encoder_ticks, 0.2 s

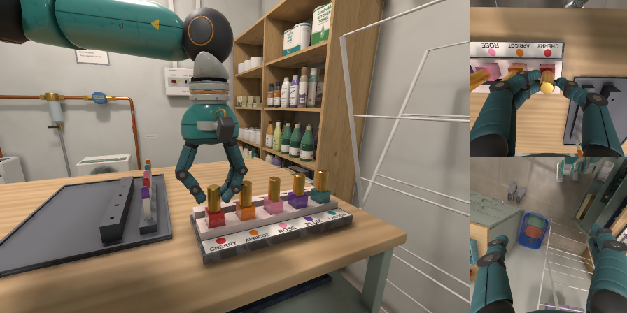R joints 156 -13 116 111 50 98 27, 329 -270 377, 0 0 -100, 0 100 0, 126, tips 0 -75 146, 12 74 147, -12 74 147. L joints 70 88 -64 123 -88 81 -153, 368 317 95, 1 0 -100, -90 43 0, 23, tips 0 21 146, 12 -20 147, -12 -19 147. Torso joints 482. Base. Head 45 14. Camera 174 66 238, 68 69 -25, 71 -70 0
3821,1895,3369,3316,2613,3166,2351,126,0,-75,146,12,74,147,-12,74,147,2847,3046,1316,3448,1050,2967,304,23,0,21,146,12,-20,147,-12,-19,147,482,0,0,2048,2564,2211

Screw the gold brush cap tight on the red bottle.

3821,1895,3369,3316,2613,3166,2351,126,0,-75,146,12,74,147,-12,74,147,2844,3041,1322,3448,1049,2973,581,28,0,23,145,12,-21,147,-12,-22,147,482,0,0,2048,2563,2211
